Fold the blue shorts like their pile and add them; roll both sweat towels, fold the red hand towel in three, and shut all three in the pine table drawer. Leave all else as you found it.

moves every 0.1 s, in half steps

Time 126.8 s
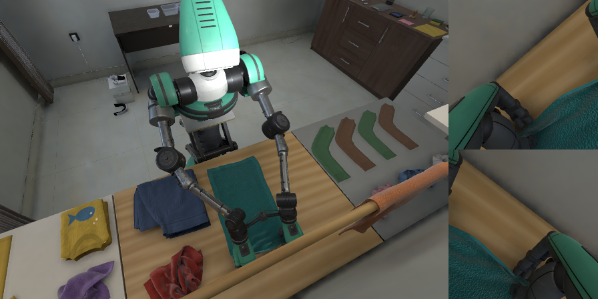C553 R523731289499600503534504406011t514523625i521548625m504551626r487548622l473550609e451673365 L565732304499600503465497594015t515478625i521448626m504447626r487453621l472449610e560671409

Rt501506500i500498500m500499500 Li500506498m500506499
Rt502520496i499493497m500497498 Lt500492499i500503499m500501499
Rt503533490i498485493m500494496 Lt501479496i499508497m500503498
R499510498t505541484i497480490m501491495 Lt503467490i498514494m500506497
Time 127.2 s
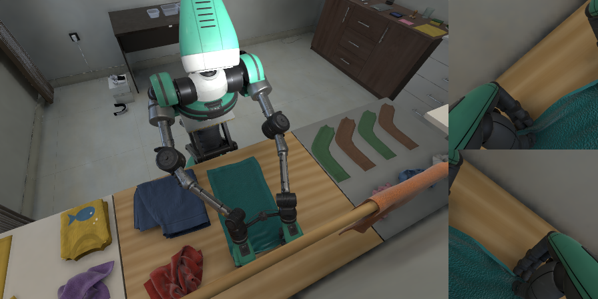C553 R523731289499600503534504406000t513532623i521547625m504548624r487547622l472549609e451673365 L565732304499600503465497594005t515472624i521453625m504450625r487453621l472451609e559671409

Ri497479490 Lt505461484i497519490m500509495
R499508498m501492496 L502508499t504464485m501510495
Rt505533485m500490495 Lt504464484m501510495
Rt505534484 Lm502510495
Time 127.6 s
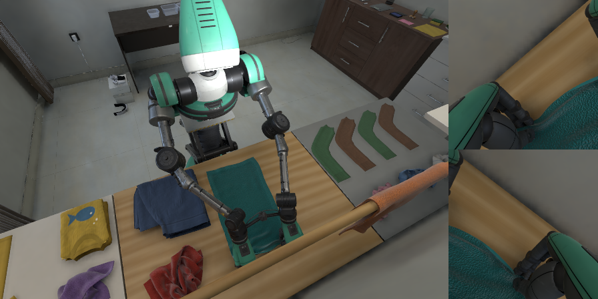C553 R523731289499600503534503406000t514533624i521547624m505548625r487547622l472549609e451673365 L565732304499600503465497594002t515469624i522452625m502452625r487453621l472451609e560671409

Rm500489495 Lt504464484i497519490m501511495
hold
L502508499
Rt505535484
hold
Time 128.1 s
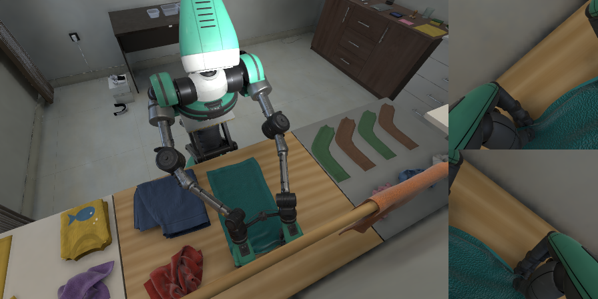C553 R523731289499600503534503406000t514533624i521547624m505548625r487547622l472549609e451673365 L565732304499600503465497594002t516468624i521452625m508452626r487453621l472451609e560671409

L502506499
R498500501497500500500 L503500500497500500500
R498492504490500497500 L502490503490500497500
R496482508485500493500 L500480507485500493500
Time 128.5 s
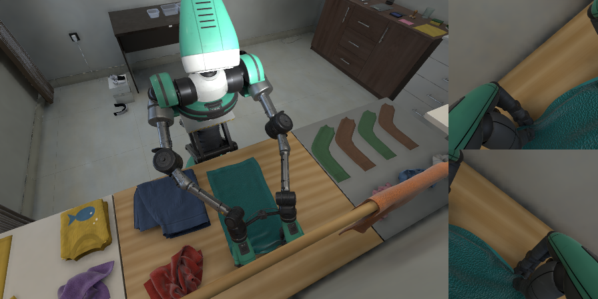C553 R523730289500600499534499406000t514533624i521547625m505548625r487547622l472549609e448673364 L565730304501600499465502594001t516468624i521451625m508451626r487453621l472451609e563672411

R494470512481500491500 L497470512481500494500
R492468513480500493500 L495468516478500494500
R493474515480500493500 L496472518477500492500
R493480518478500491500 L495478516477500492500
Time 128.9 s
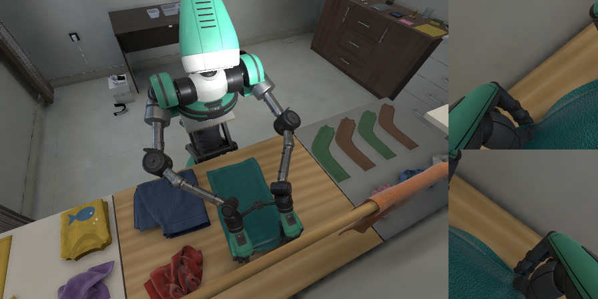C553 R522724291506598483534482408000t514534624i521547625m505548626r487547622l472549609e437675364 L564724307507598483466519592001t516467624i521451625m508451626r487453621l472451609e575675419

R493484520476500491500 L494484519477500492500
R491486522477500492500 L493486520477500492500
R492488523477500492500 L492488523478500491500
R492492526476500491500e466512508 L491490524477500492500e524514532
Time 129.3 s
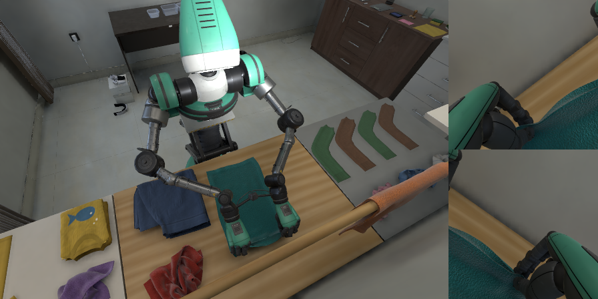C553 R521721295512593466532464412000t514534624i521548625m505548626r487547622l472549609e428678365 L563721310513593466468536588001t516466624i521450625m508451627r487453621l472451609e581679426

R492496526477500489500 L492494526477500492500
R491498524478500491500 L492500526477500492500
R489504526478500491500 L492506526478500491500m497512493
R489512528477500492500 L490512527478500491500
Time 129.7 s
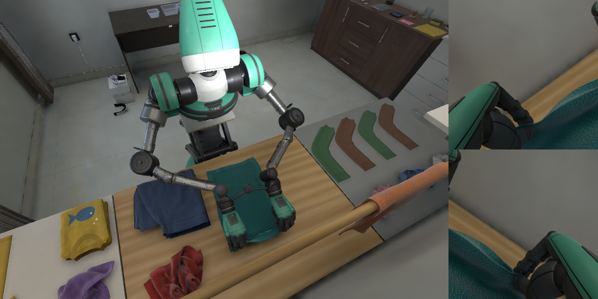C553 R519721300518585451529448420000t514534624i522548625m505549626r487547622l472549609e422682368 L561721315518585451471552580001t516466624i521450626m507450627r487452622l472451609e585684433

R489518528480500493500 L489516528478500491500
R491520529481500494500 L489520528480500493500
R492520526482500493500 L491520524482500493500i497522489
R494518519486500495500 L493518518486500495500
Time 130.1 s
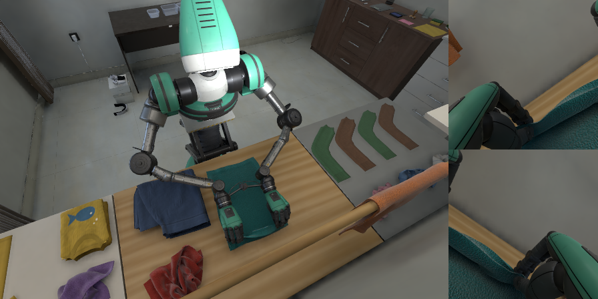C553 R517725305522577440526436428000t514535623i522548625m505549626r487547622l472549609e418687372 L559724320522577440474564572001t516465623i521450626m505450627r487452622l472451609e585690440

R495514514492500496500 L495514514490500497500m500513493
R498506507496500498500
hold
hold
hold
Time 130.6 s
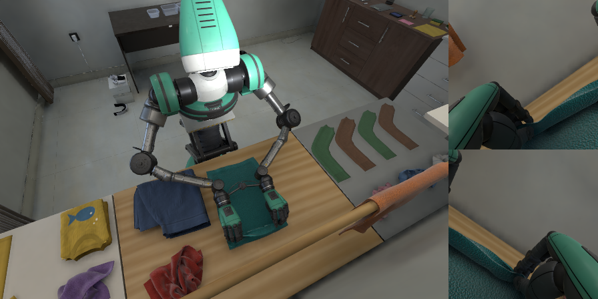C553 R517726306523575438525434430000t514535623i522548625m505549626r487547622l472549609e417689373 L559726321523575438474566570000t516465623i522449626m502451626r487452622l472451609e585692441

R500502500501500502500t505530487i497484492m499491494r500502500l500502500 L500502500t503470487i497519491m503509494r500499500l500499500
R498506501504500502500t503515495i499500499m499502498r500507500l499509501 L500506503503500500500t501485495i499505497m502498498r500492501l499495500
Rt501497500i499513501m499515499r500518500l498517501 L500506503506500501500t500503500i499488500m502485499r499484501l499484501
R498502501504500502500t501489501i500517501m500519500r499519500l500516500 L500502503507500502500t499510501i499488499m501483499r500482501l499481500
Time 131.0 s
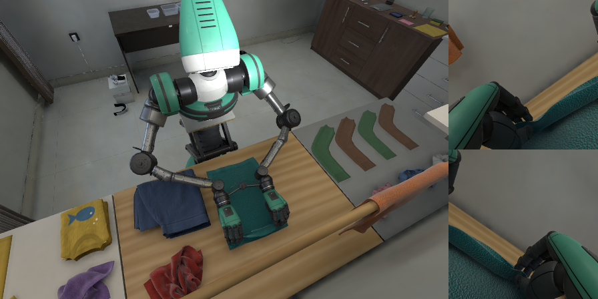C553 R516727306522576439526435428005t515536623i521556626m504557625r487558622l471560610e417689373 L559727322522576439474564572006t516464623i521443626m503442626r487442622l471441610e585692441

R500502503507500502500t501486501i499517500m501517499r500514500l501514499 L498500501507500502500t499513501i499483499m502484499r501489499l501485500
R500500503510500503500t500490501i500511499m501509500r501507500l502507499 L498500501508500504500t499510501i500489499r501493499l501492499
R500500503511500504500t500497500i499504499m501502500l501504500e498486491 L500500503511500504500t500503500i500495500m501497500e507486492
R498500504512500506500l500502500 L499500506512500503500r500497500
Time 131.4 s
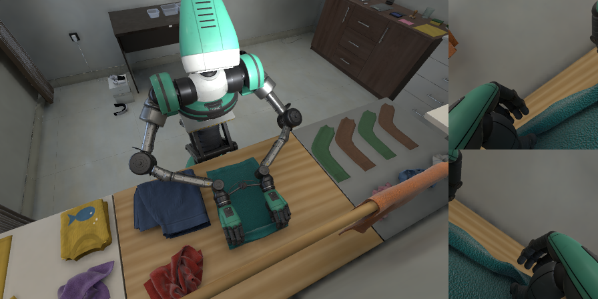C553 R516727307520581445528441424030t515524624i521569625m504569625r488569622l473570609e417688372 L558727322520581445472559576030t515475624i521431625m505431625r487432622l472430609e586690440

R496500508516500505500i500499500 L496500508516500505500m499501500
R497500512520500507500 L494500512520500507500
R495498514524500509500 L495498514524500509500
R492500516526500511500 L495500516527500510500
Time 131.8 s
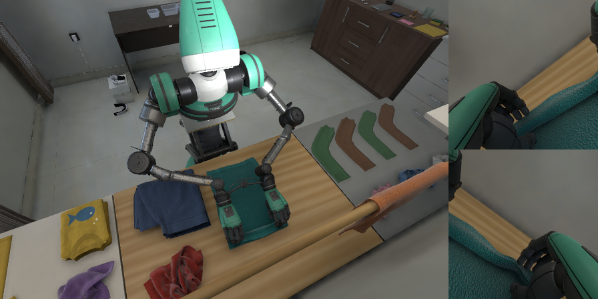C553 R515728310515590458531456416028t515525624i521568625m504568625r488569622l472571609e417685370 L557728325515589458469545584029t515475624i521432625m504431625r487431622l472429609e587687439

R491502519527500510500 L493500520527500510500
R493502520527500510500 L491502522527500510500
R493500520524500509500 L493500520524500509500
R493500520522500509500 L491502519522500509500
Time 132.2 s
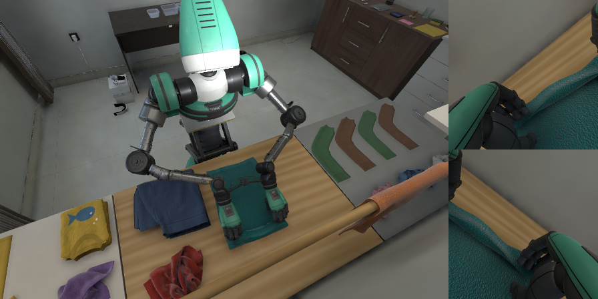C553 R513729315509597475533474409028t515525624i521568625m504568625r488569622l472571609e417682369 L555729331509597475466526591029t515475624i521432625m504431625r487431622l472429609e588684438

R493500515518500507500 L493502515518500507500e504484492
R496500511514500505500 L496500511514500505500
R498500507510500503500 L498500507510500503500
hold
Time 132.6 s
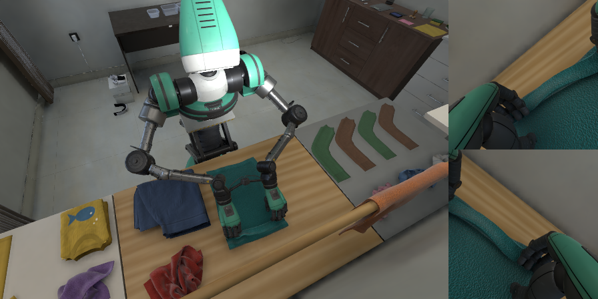C553 R512729318506599484534483407028t515525624i521568625m504568625r488569622l472571609e417681368 L554729333506599484466517592029t515475624i521432625m504431625r487431622l472429609e589682436

hold
R500500500
hold
R500498500t500495500i500505500m500505500r500505500l500505500 L500496500t500505500i500495500m500495500r500495500l500495500
R500488497503500500500t500490500i500511500m500511500r500510500l500510500e502488493 L502488499503500500500t500511500i500489500m500490500r500489500l500490500
R502478493504500502500t500487500i500513500m500513500r500511500l501511500 L504480495504500502500t500513500i500487500m500487500r500488500l500487500
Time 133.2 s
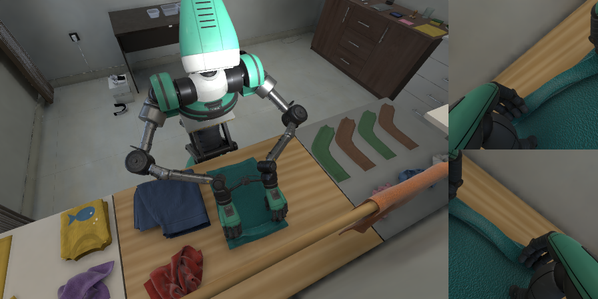C553 R513727317505599485534484407042t515519624i521576625m504575625r488576622l472578610e418680368 L555727333505599485466516593042t515481624i521424625m504425625r487424622l472422609e589681436

R505472486507500502500r500509500 L504474489507500502500r500491500
R507472482510500503500l500505500 L506474481510500503500
R509478476511500504500 L508478474512502503500
R512488469514500505500 L512488469514500505500
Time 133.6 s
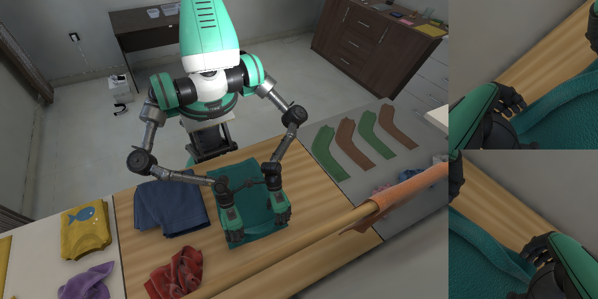C553 R514723313503600493534492406055t515511624i521582625m504582625r488582622l472585610e421677365 L556723328503600493466508594056t515488624i521418625m504418625r487418622l472416609e587678432

R515492459515500507500 L516494461514500505500
R515496459514500505500 L515496459514500505500
R512498469511500504500 L511498467512500506500
R507502480511500504500 L507502480511500504500
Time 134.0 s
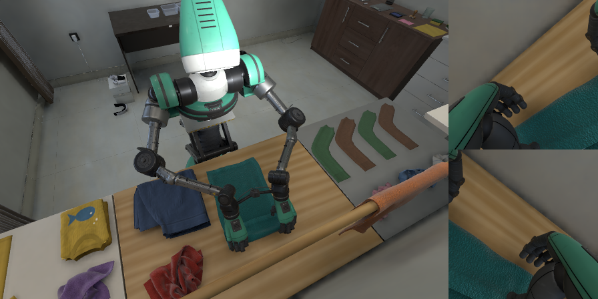C553 R516722307499600502534502406056t515511624i521582625m504582625r488582622l472585610e429675364 L558723322499600502465498594056t515488624i521418625m504418625r487417622l472416609e581675424

R504512489508500504500 L503512490507500502500
R502524496506500501500 L502522496504500502500
R502532499503500500500 L502532499504500502500
R499534498503500500500 L500534500504500502500
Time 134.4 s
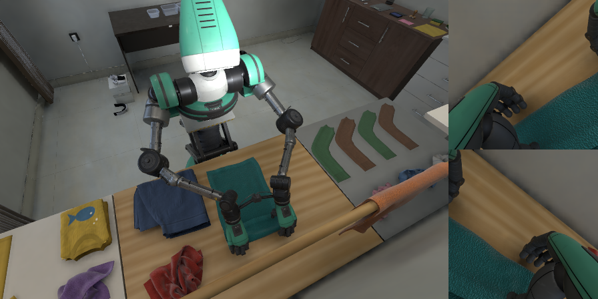C553 R517728305497600507534508406056t515511624i521582625m504582625r488582622l472585610e433676364 L559728321497600507466492594056t515488624i521418625m504418625r487417622l472416609e578676422

R500528500503500500500 L498528501503500500500
R500518500501500502500 L500520500
R500508500
hold
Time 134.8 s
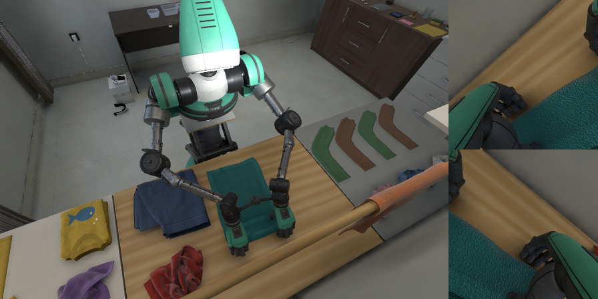C553 R517731305497600508534509407056t515511624i521582625m504582625r488582622l472585610e434677364 L559731321497600508466491594056t515489624i521418625m504418625r487417622l472416609e577677421

L500500500
Rt500500501
Rt500505500i500496500m500496500r500496500l500497500 Lt500494500i500504500m500504500r500504500l500504500
Rt500506500i500495500m500495500r500495500l500496500 Lt500493500i500505500m500505500r500505500l500505500
Rt500505500r500495500 Li500505500m500505500r500505500
Rt500505500i500495500m500495500r500495500l500497500 Lt500495500i500505500m500505500r500505500l500504500
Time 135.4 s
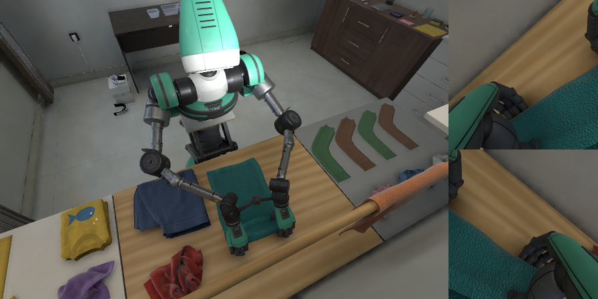C553 R517731305497600508534509406048t515515624i521578625m504578625r488578622l472581610e434677364 L559731321497600508466491594047t515484624i521422625m504422625r487422622l472420609e577677421

Ri500496500l500496500 Lt500499500i500501500m500501500r500505500l500505500
Rt500504500 Lt501485498i500507499m500504499r500505500l500505500
Rt500509499i500496500m500498500r500495500l500493500 Lt502473493i500513497m500507498r500504500l500504500
Rt501521496i500490498m500495499r500495500l500494500 Lt502471492i500515497m500508498r500503500l500503500
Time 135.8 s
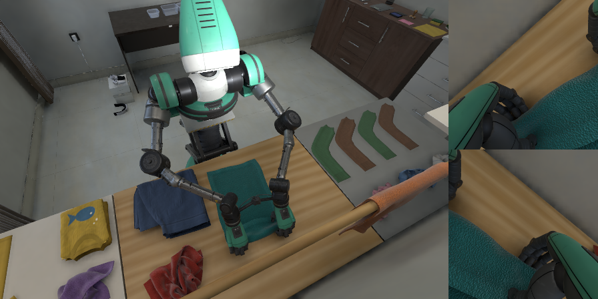C553 R517731305497600508534509406042t515517624i521575625m504574625r488575622l472578610e434677364 L559731321497600508466491594036t515477624i521427625m504425625r487427622l472425609e577677421

Rt502527493i500486497m500493498r500495500l500494500 Lt501483495m500507499r500505500l500505500
Rt501518496i500490498m500493499r500495500l500495500 Lt500500501i500503500r500506500l500506500
Rt500504500i500496500r500494500l500494500 Lt499506503i500500501m500502501r500506500l500506500
Rt499495502i500500501r500494500l500494500 Lt499508503r500505500l500505500
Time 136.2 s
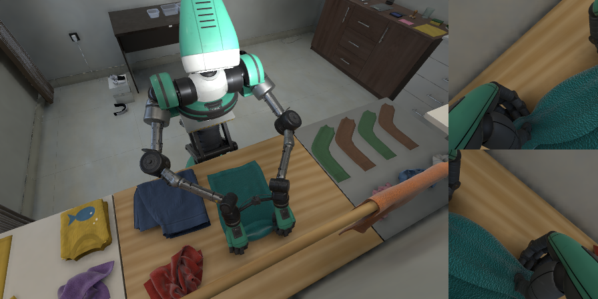C553 R517731305497600508534509406012t516538620i521563623m505567624r488568622l472570610e434677364 L559731320497600508466491594009t516459619i521437623m504433623r487433622l472431609e577677421

Rt499494502r500495499l500495500 Lt499508503i500499501r500504500l500504500
Rt499493502i500501501m500498501r500496499l500496500 Lt499507503i500499501
R498498504489500496500t500494502m500499501e480498500 L500498503489500496500t500506502i500499501m500500501
R498494507476500491500t500494502 L499494506476500491500t500505502i500499501r500501500l500501500e531508529
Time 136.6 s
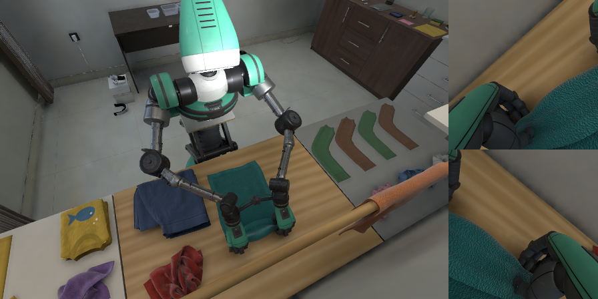C553 R517731305498600505534506406017t516533622i521564625m505565625r488562621l472563610e433677364 L559731320498600505466494594018t515467623i521435625m504434625r487437622l472436609e578678422

R497492510468500487500r500498500l500499500 L499492508466500488500r500502500l500501500
R498494511465500486500m499499500 L497492510466500488500m500501500l500502500
R497494510465500486500l500499500 L496492508466500488500i500501500
R497494510466500488500 L496494508466500488500m500501500r500501500
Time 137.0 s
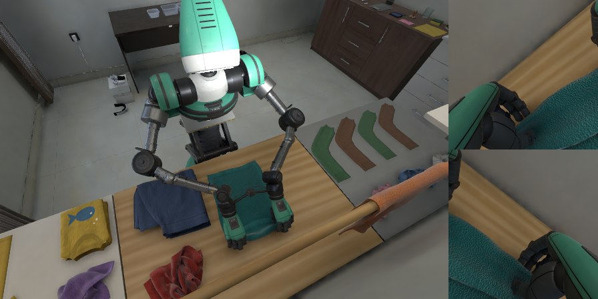C553 R517729306507598481534480408020t515530624i521565625m504564625r488560621l472562610e424680366 L559729321507598481466520592021t515471624i521435625m504434625r487439622l472437609e584681430

R497494510468500487500 L497496510466500488500m500501500
R498494511468500487500 L497496510466500488500r500501500l500501500
R498494511465500486500e479518515 L494496509466500488500e504522529
R497496510465500486500 L497496510466500488500e503522528
